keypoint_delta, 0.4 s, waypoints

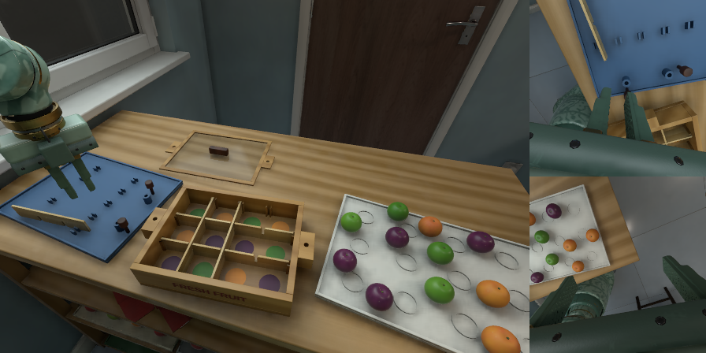R 530 153 124, 0 100 0, 90 0 -44, 110. L -336 322 339, 1 100 -1, 73 0 68, 19. Base. Head 26 41. Camera 455, 0 66 75, 100 0 0

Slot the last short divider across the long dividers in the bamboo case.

R500500500 L405502514484500510516500490 B500500500
